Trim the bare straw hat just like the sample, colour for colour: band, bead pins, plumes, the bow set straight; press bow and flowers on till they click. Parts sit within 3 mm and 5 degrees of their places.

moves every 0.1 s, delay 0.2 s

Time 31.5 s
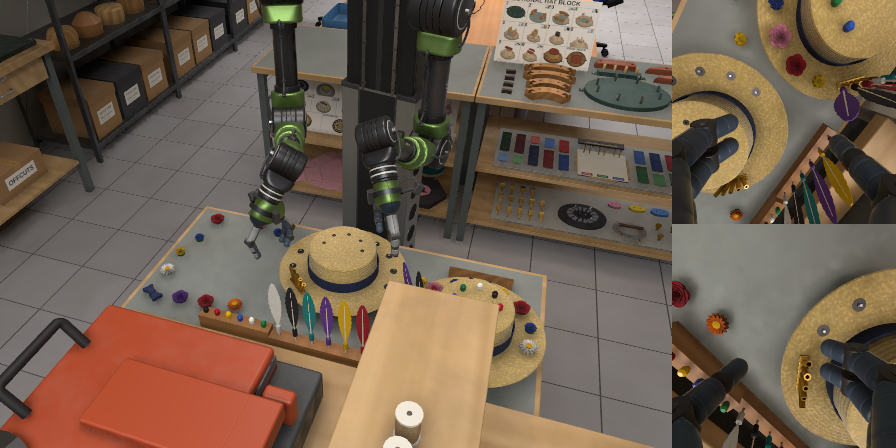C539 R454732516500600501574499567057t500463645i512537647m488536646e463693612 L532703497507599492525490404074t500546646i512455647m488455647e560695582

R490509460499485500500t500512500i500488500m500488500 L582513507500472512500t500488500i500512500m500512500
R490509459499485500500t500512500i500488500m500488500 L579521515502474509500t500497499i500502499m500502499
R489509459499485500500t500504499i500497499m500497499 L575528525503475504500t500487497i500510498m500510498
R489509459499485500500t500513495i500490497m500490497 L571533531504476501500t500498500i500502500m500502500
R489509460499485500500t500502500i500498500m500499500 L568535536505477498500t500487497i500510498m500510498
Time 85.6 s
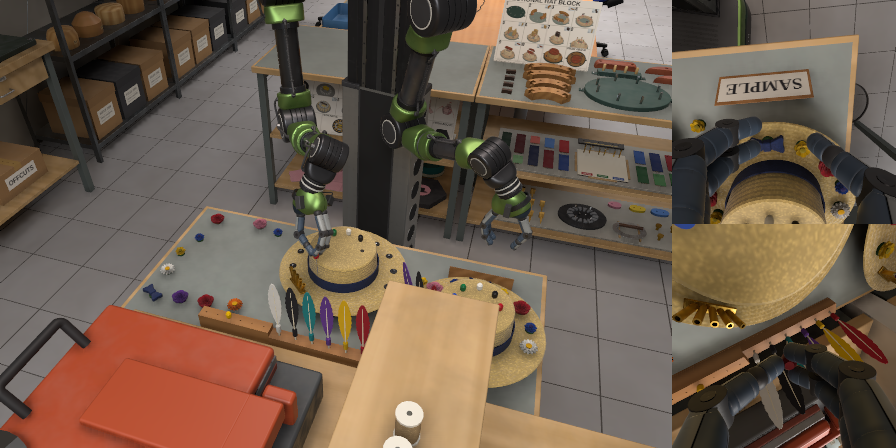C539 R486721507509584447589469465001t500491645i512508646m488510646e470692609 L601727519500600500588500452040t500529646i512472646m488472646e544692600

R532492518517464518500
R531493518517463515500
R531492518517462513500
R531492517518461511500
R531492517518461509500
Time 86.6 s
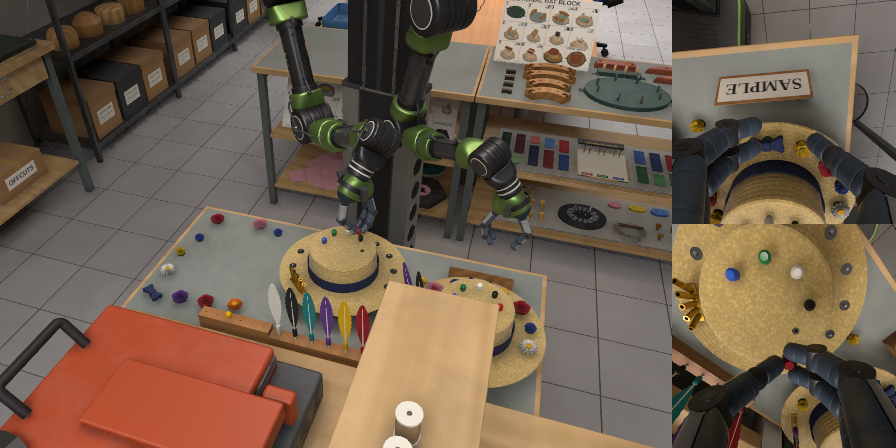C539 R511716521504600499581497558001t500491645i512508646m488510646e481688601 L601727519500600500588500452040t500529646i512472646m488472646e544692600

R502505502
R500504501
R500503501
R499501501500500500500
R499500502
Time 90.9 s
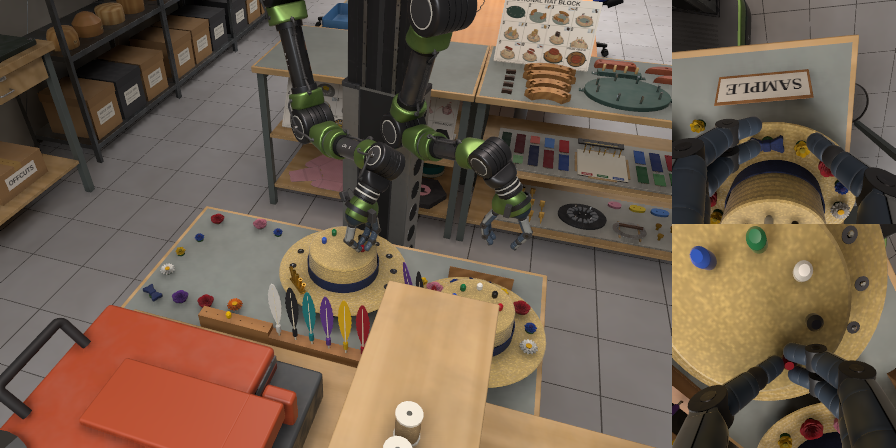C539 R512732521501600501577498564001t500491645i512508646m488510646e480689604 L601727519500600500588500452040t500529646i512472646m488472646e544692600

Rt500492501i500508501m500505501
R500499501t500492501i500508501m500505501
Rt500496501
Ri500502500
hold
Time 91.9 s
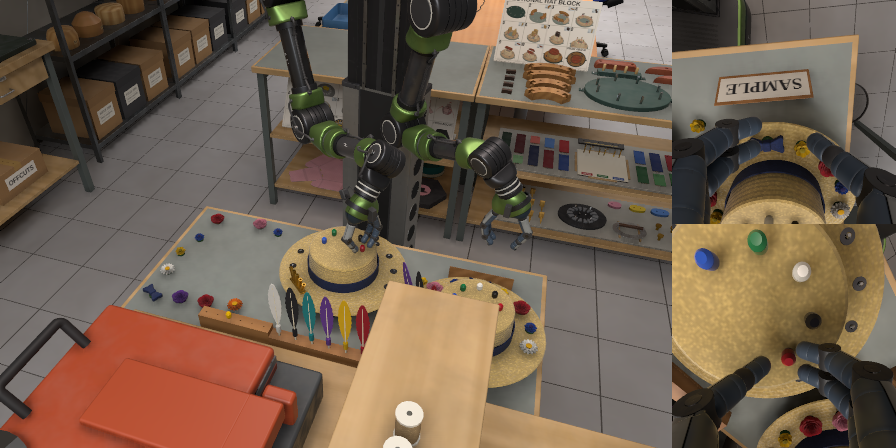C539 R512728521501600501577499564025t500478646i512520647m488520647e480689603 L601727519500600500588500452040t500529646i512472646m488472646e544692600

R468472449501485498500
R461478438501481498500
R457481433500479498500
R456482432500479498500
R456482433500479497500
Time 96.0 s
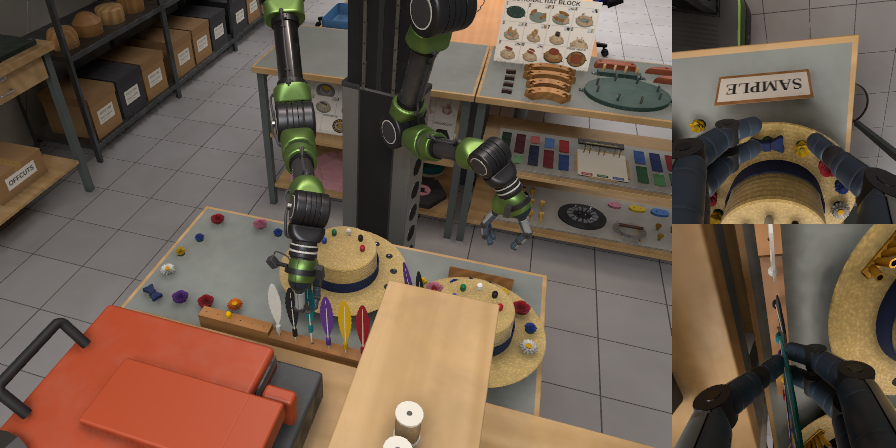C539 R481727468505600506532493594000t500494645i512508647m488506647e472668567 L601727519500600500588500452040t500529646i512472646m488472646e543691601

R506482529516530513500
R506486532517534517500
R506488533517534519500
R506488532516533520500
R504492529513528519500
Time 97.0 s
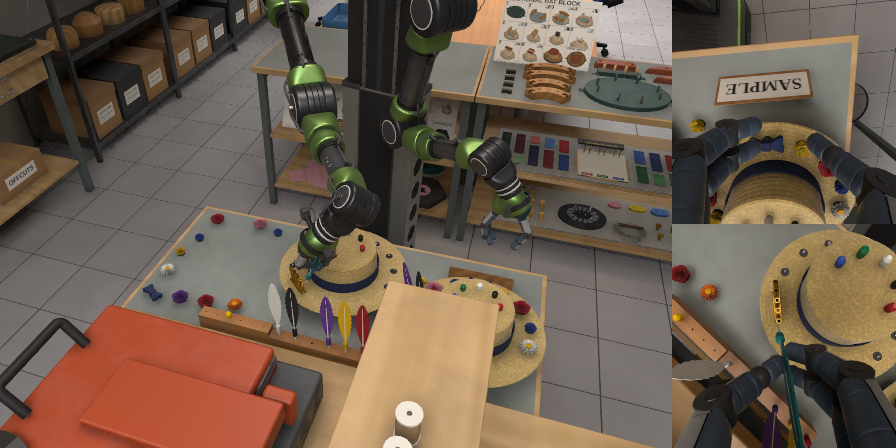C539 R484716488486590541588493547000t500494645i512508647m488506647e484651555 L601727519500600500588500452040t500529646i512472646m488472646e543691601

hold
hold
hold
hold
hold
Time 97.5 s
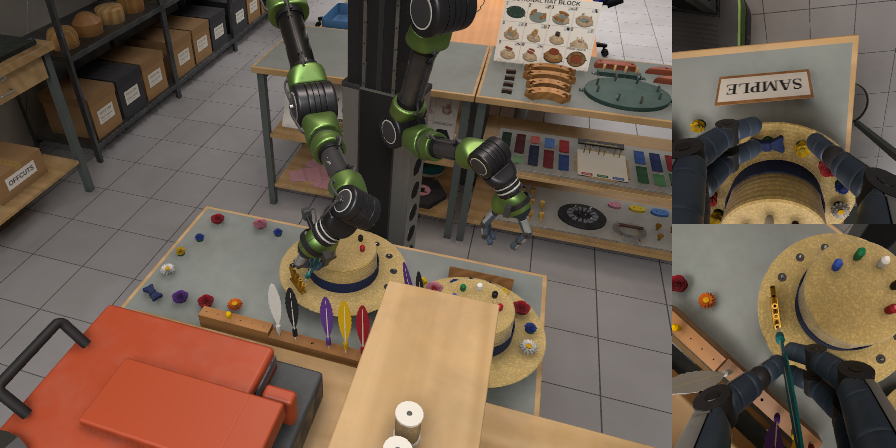C539 R483717488486589542589492546000t500494645i512508647m488506647e484650555 L601727519500600500588500452040t500529646i512472646m488472646e543691601

hold
R499498502
hold
hold
R499499502
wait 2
R499499502500497499500
R498500503501492496500
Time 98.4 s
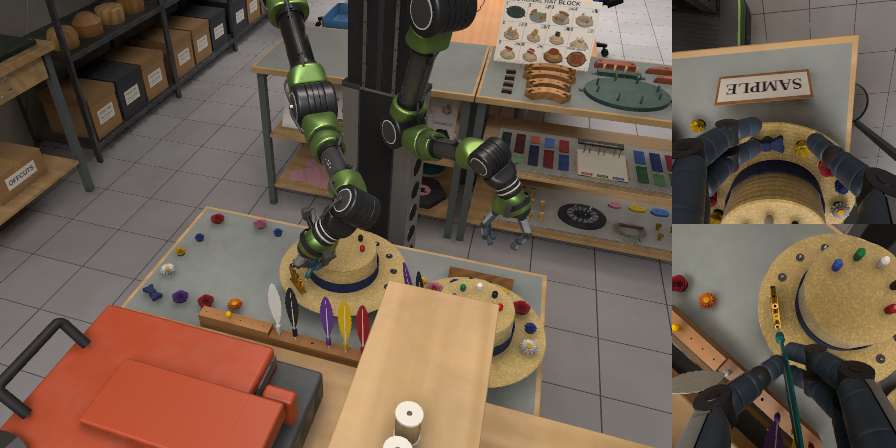C539 R483717488486589542589492546000t500494645i512508647m488506647e484650555 L601727519500600500588500452040t500529646i512472646m488472646e543691601

R497502503501490495500
R497504504
R498505504500496498500
R498506505
R498506504
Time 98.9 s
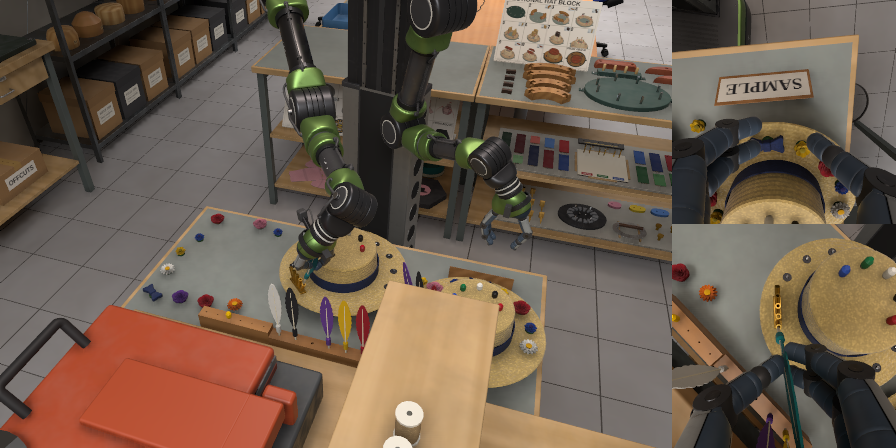C539 R483718489486590542584488554000t500494645i512508647m488506647e482655558 L601727519500600500588500452040t500529646i512472646m488472646e543691601

R498506505
R498506505
R498506505
R498506504
R498505504499500499500
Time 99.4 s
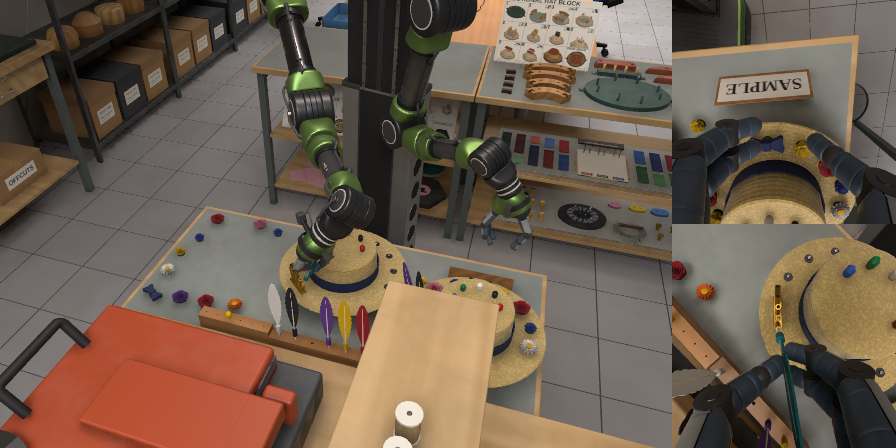C539 R482721490486590542583488554000t500494645i512508647m488506647e482657560 L601727519500600500588500452040t500529646i512472646m488472646e543691601

R498505504
R498506505
R498506505499500500500
R498506505
R498506504499500500500
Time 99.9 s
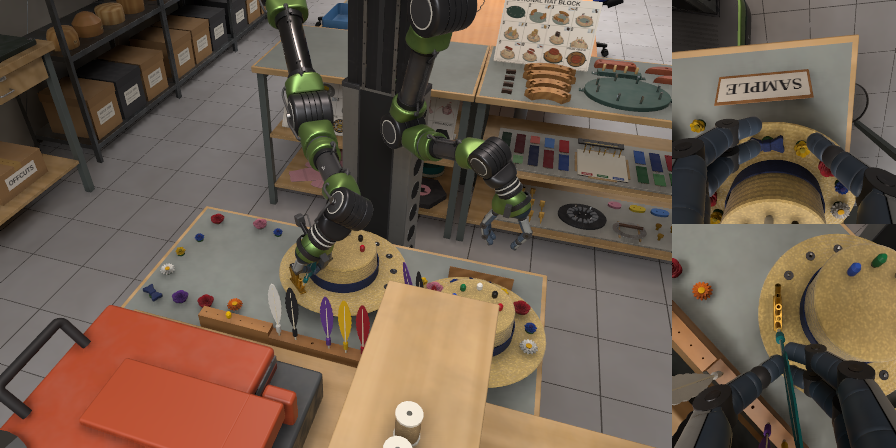C539 R481724492487590541583487554000t500494645i512508646m488506647e481660561 L601727519500600500588500452040t500529646i512472646m488472646e543691601

R498506504
R498506504
R498504504
hold
R500499502
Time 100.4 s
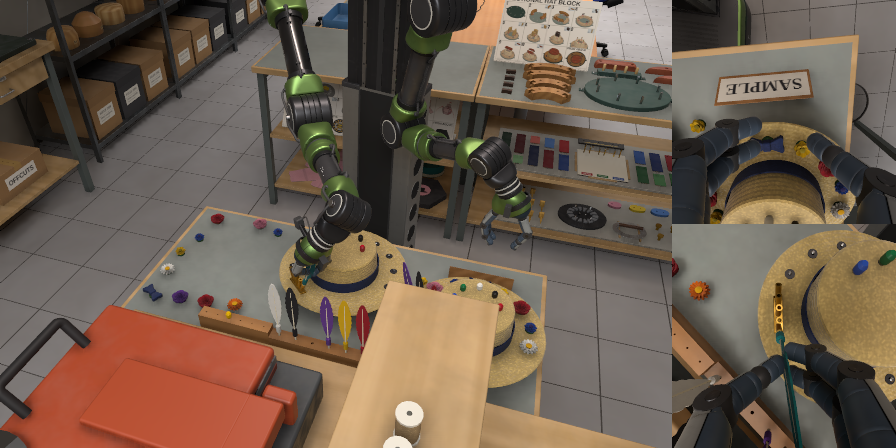C539 R481726492487590540583488554000t500494645i512508646m488506647e481661562 L601727519500600500588500452040t500529646i512472646m488472646e543691601

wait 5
R499499502t500507497i500494498m500493497
Rt500502499i500499499m500498499
Rt500499500i500501500m500501500
Rt500498500i500502500m500503500
Rt500497500i500503500m500504500
Rt500494500i500505500m500506500
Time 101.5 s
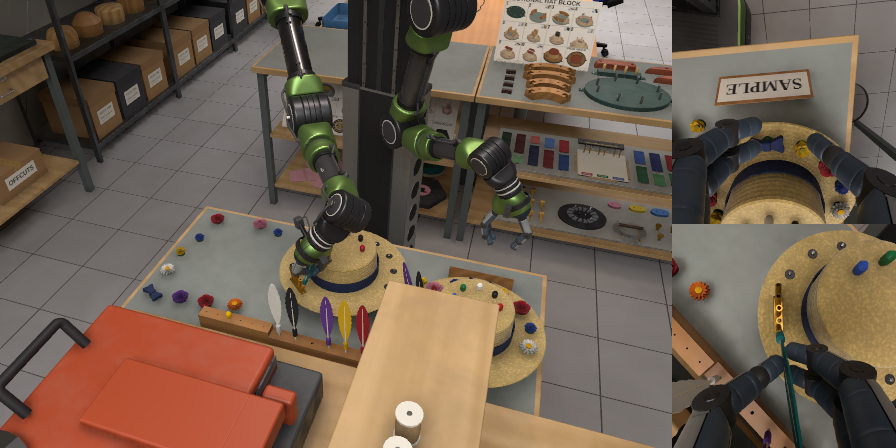C539 R481726493487590541583488554000t500492646i512510647m488508647e481661563 L601727519500600500588500452040t500529646i512472646m488472646e543691601

Rt500488500i500510500m500510500
Rt500490500i500507500
hold
hold
R500497500
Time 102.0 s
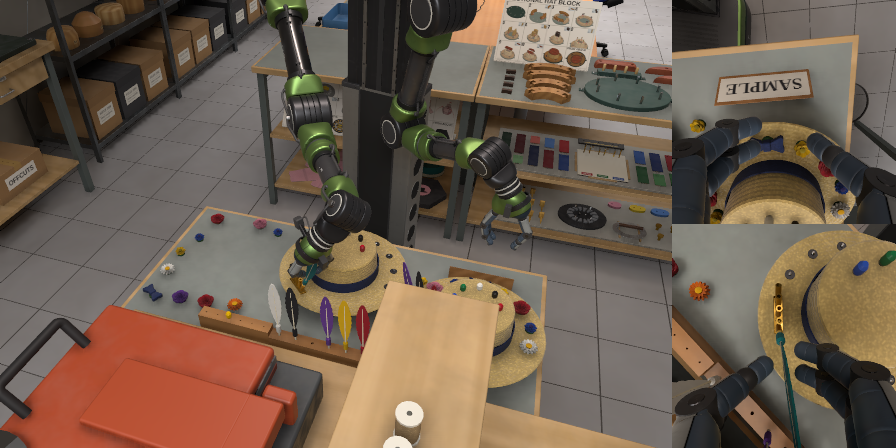C539 R481726493487590541583488554022t500480646i512519647m488518647e481661563 L601727519500600500588500452040t500529646i512472646m488472646e543691601

R502489497
R504479493
R507469489
R508463486t500498500i500502500m500502500
R509459484
R507460484498499498500
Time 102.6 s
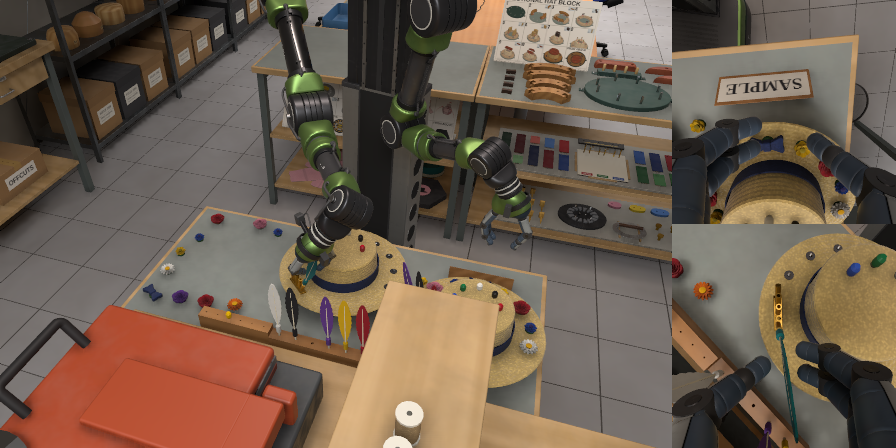C539 R482719490487590540583488554022t500480646i512519647m488519647e482657559 L601727519500600500588500452040t500529646i512472646m488472646e543691601

R499464483495495492500
R487472483490491485500
R473485485484485478500m500500499
R463498488479481473500
R457507490476479471500
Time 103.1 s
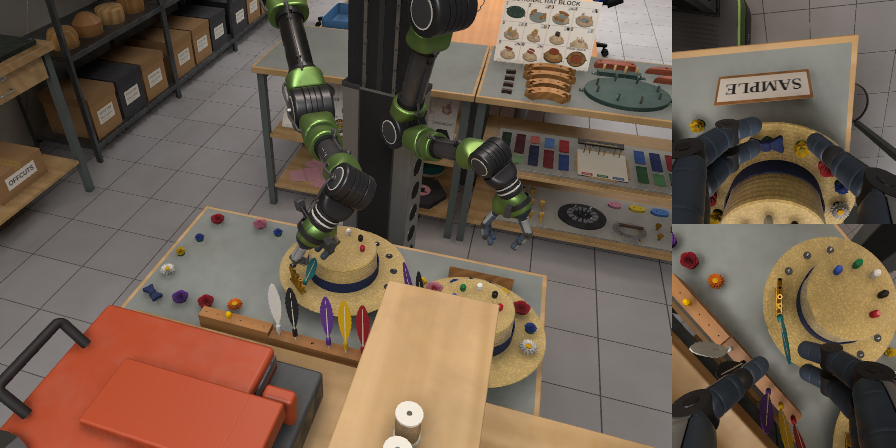C539 R483705482494594534578484560026t500478646i512521647m488521647e478658559 L601727519500600500588500452040t500529646i512472646m488472646e543691601

R455510491474478472500
R455511492472478474500
R459512493473481477500
R469515496479486483500
R481515498486492489500
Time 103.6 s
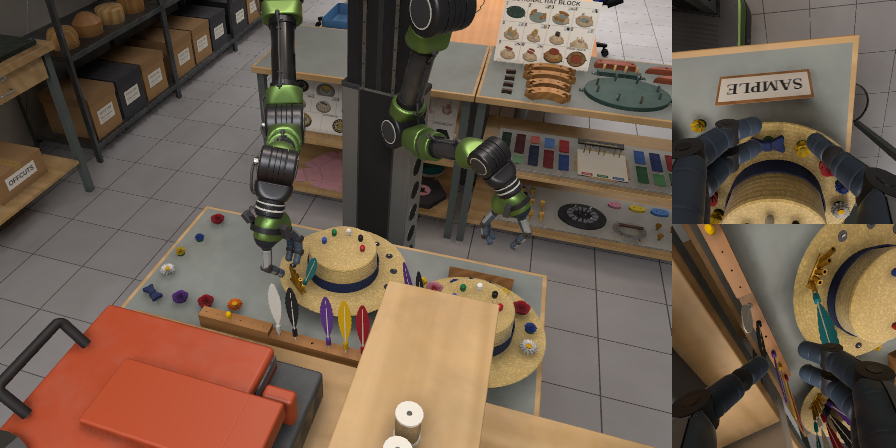C539 R466708476526597503548484586026t500478646i512521647m488521646e460675575 L601727519500600500588500452040t500529646i512472646m488472646e543691600

R491512499493496495500
R497506500
hold
hold
hold
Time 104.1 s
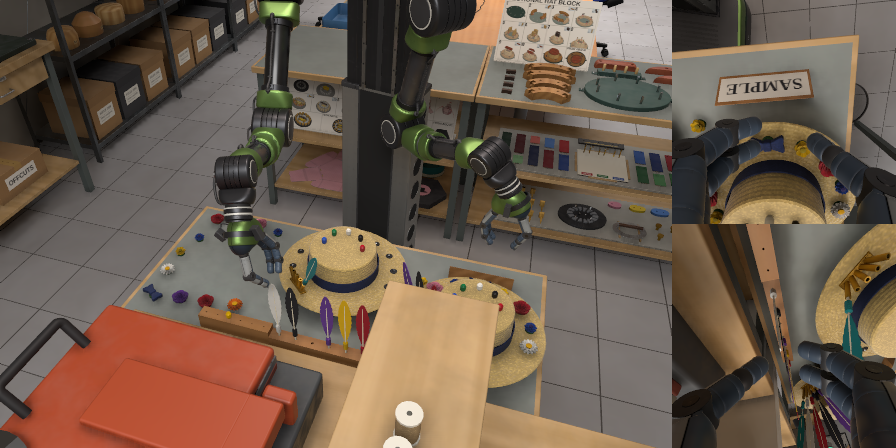C539 R460713475538592492538493592026t500478646i512521647m488521646e455679580 L601727519500600500588500452040t500529646i512472646m488472646e543691600

R501508500
R502518499501500500500
R503530499
R502537499
R502542500
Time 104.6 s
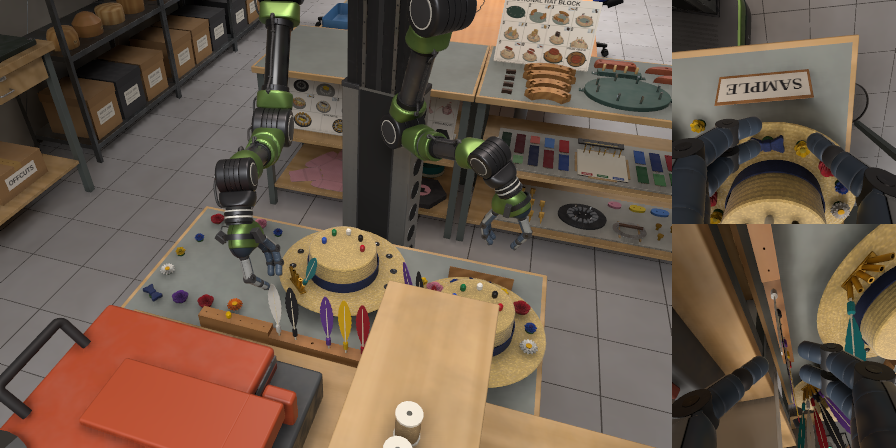C539 R460716474538592492538492592026t500478646i512521647m488521646e456679579 L601727519500600500588500452040t500529646i512472646m488472646e543691600

R501542501t500505500i500496500m500497500
R501538501i500495500m500496500
R501530501t500505500i500495500m500496500
R501519501t500506500i500495500m500496500
Rt500505500i500495500m500496500
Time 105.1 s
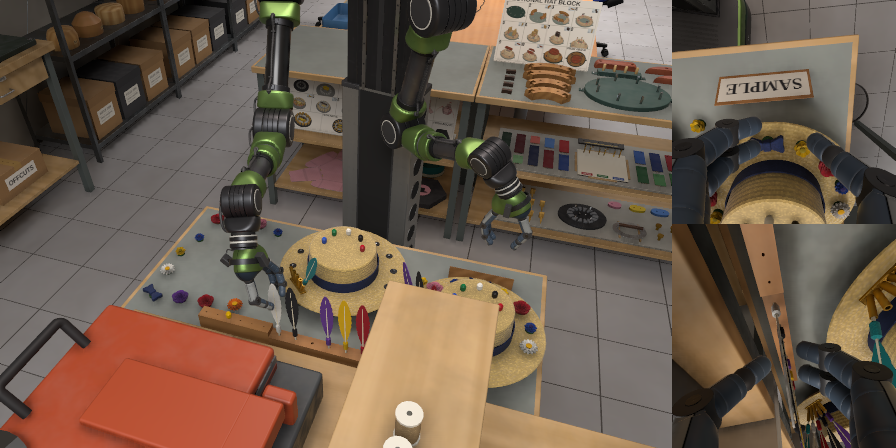C539 R461733474538592493538492592019t500482646i512517647m488518646e456679580 L601727519500600500588500452040t500529646i512472646m488472646e543691600

Rt500505500i500495500m500496500
Rt500506500i500495500m500496500
Rt500505500i500495500m500496500
Rt500506500i500495500m500496500
Ri500494500m500496500
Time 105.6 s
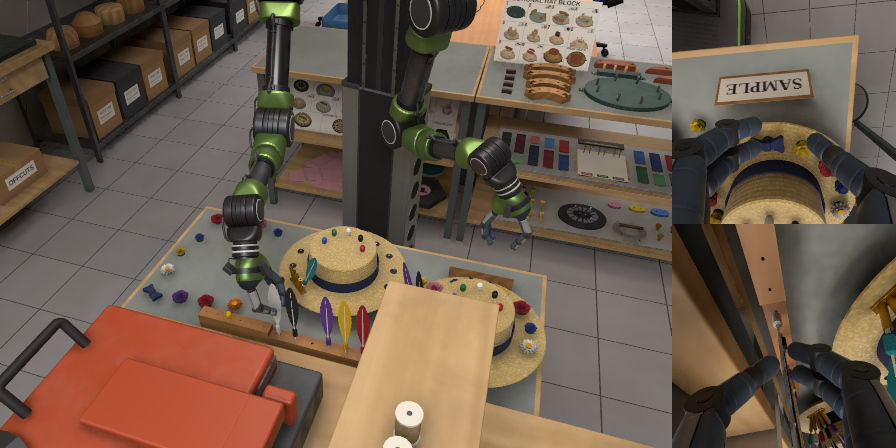C539 R461736474538592493538492592005t500489646i512511647m488513646e456679580 L601727519500600500588500452040t500529646i512472646m488472646e543691600

Rm500496500
Rt500503499i500498499m500499500
Rt500507496i500496497m500496498
Rt500511494i500493496m500494497
Rt500511494i500491496m500493496
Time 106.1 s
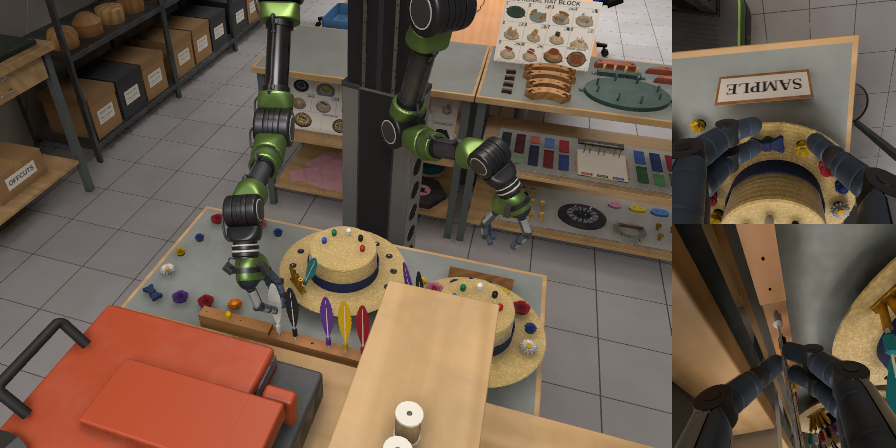C539 R461736474538592492538492592000t500492646i512507647m488510647e456679580 L601727519500600500588500452040t500529646i512472646m488472646e543691600

R500500500m500493497
hold
hold
R500499501
hold
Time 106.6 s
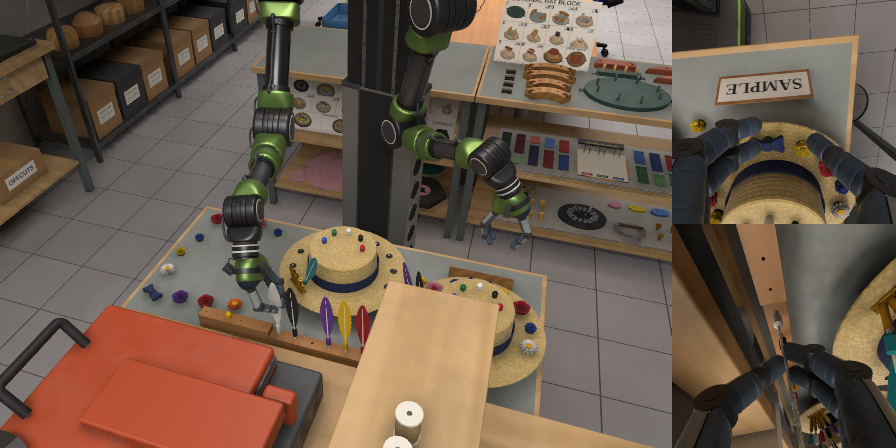C539 R461737473538592492538492592000t500494645i512507647m488509646e456679580 L601727519500600500588500452040t500529646i512472646m488472646e543691600

hold
R500489502
R499479502
R499469502
R499465504500501500500
R501464512503509502500
R505466522507518505500
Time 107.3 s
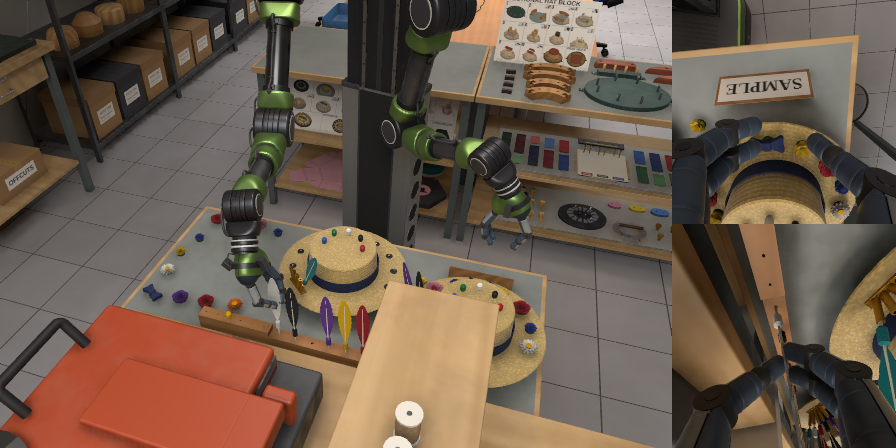C539 R461730474538592492538492592000t500494645i512507647m488509646e456680580 L601727519500600500588500452040t500529646i512472646m488472646e543691600

R516471536510529508500
R527474546512535510500
R538474551511538512500
R543474550509536512500
R536482541507529510500
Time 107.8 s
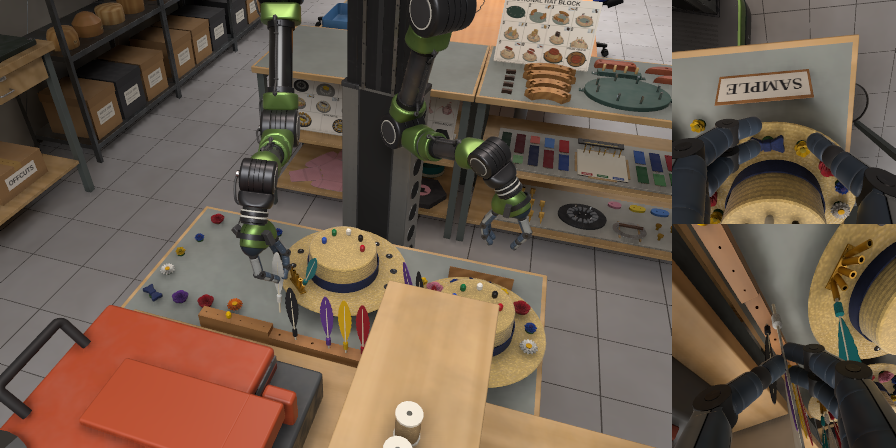C539 R466718485527596492566488574000t500494645i512507647m488509646e463684588 L601727519500600500588500452040t500529646i512472646m488472646e543691600

R525492529505519507500
R513501517503510504500
R505504509
R501503504501501500500
Rt500509496i500490496m500492497
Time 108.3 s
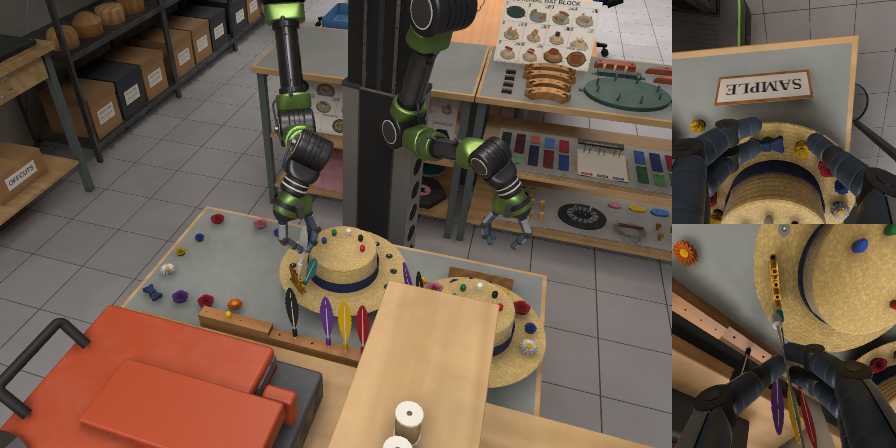C539 R477713498513599492587492548000t500494645i512507647m488509646e470686591 L601727519500600500588500452040t500529646i512472646m488472646e544692600

hold
hold
R500500501501502500500
R499500501501506500500
R499501501501510501500
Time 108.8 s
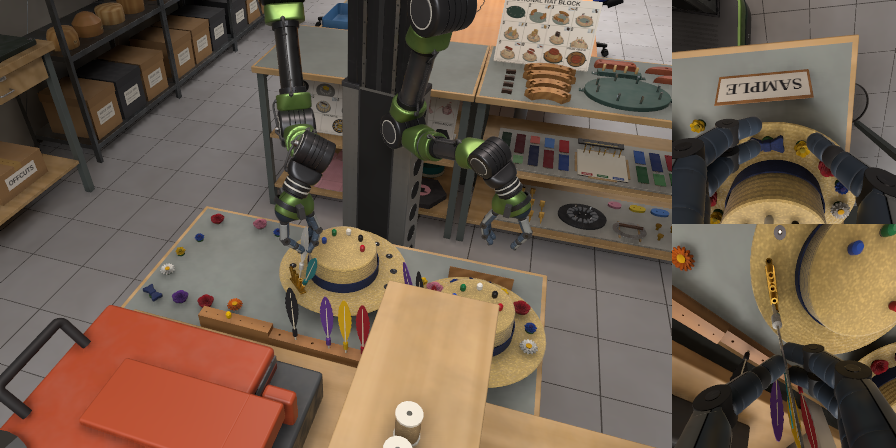C539 R477714499513599493588491547000t500494645i512507647m488509646e470686591 L601727519500600500588500452040t500529646i512472646m488472646e544691600

R499501501501512501500
R500502502500511501500
R499503502
R499505503500503500500
R498506503
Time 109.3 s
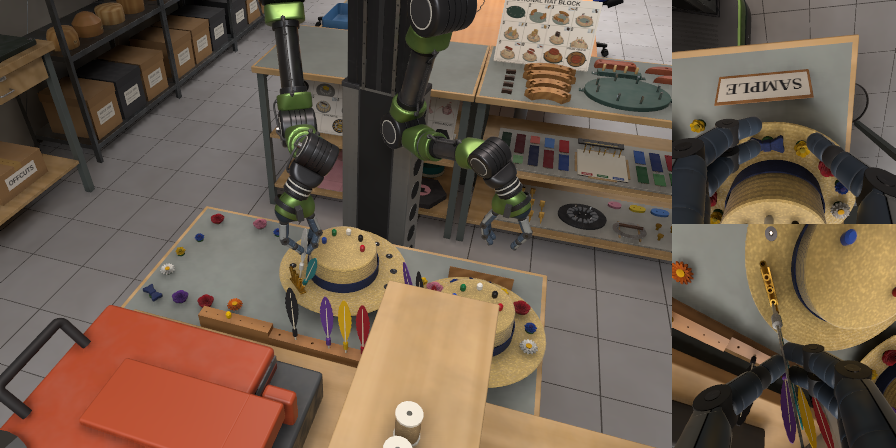C539 R477714499511599492593492535000t500494645i512507647m488509646e471685590 L601727519500600500588500452040t500529646i512472646m488472646e544691600

R498506503
R499506503
R499507503
R499507503
R499507503499500500500
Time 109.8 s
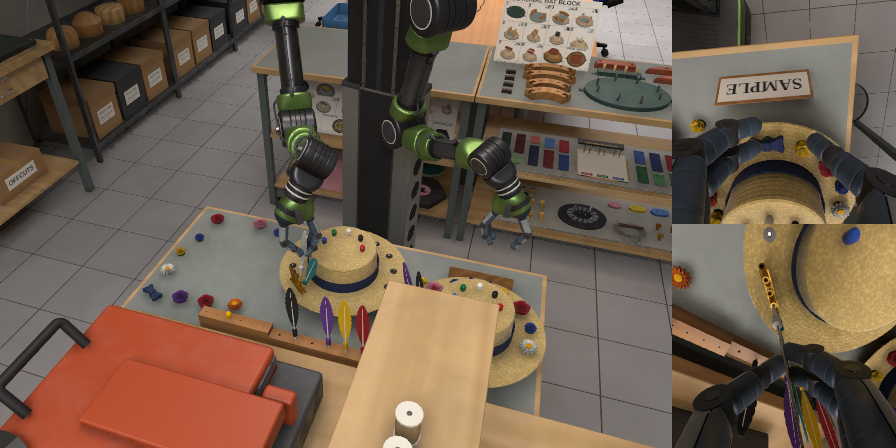C539 R477717500511599493594492534000t500494645i512507647m488509646e470685591 L601727519500600500588500452040t500529646i512472646m488472646e544691600

R499506503
R499506503499500499500
R499506503499500499500
R498507503
R499507503
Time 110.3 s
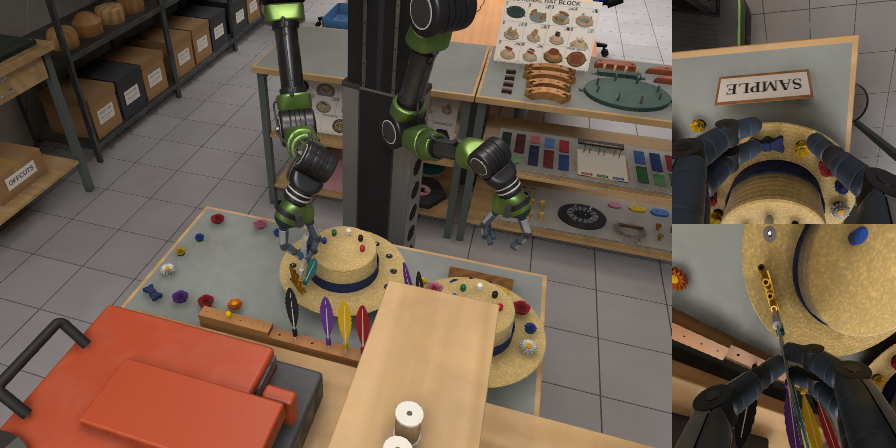C539 R476720500512599492594491534000t500494645i512507647m488509646e470686593 L601727519500600500588500452040t500529646i512472646m488472646e544691600

R499507503499500500500
R499506503
R499506503
hold
hold
